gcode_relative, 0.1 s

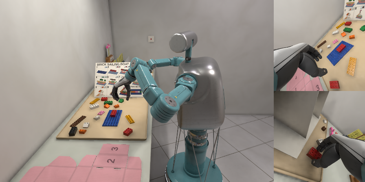R 534 -291 35, 0 1 -100, 100 6 0, 40, tips 15 19 124, 21 74 126, 4 75 125. L 430 352 202, 0 0 -100, -99 -14 0, 40, tips 15 -19 124, 21 -74 125, 4 -75 126. Base. Camera 40 1136 617, 33 -86 -40, -94 -34 -5

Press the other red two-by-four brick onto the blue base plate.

T1 G91 G1 X0.0 Y0.0 Z0.0 A0.0 B0.0 C0.0 S31.1
T1 M100 (thumb) 0.1 2.0 0.0
T1 M100 (index) 0.0 -2.5 0.0
T1 M100 (middle) 0.0 -1.8 0.0
T2 G91 G1 X0.0 Y0.0 Z0.0 A0.0 B0.0 C0.0 S41.0
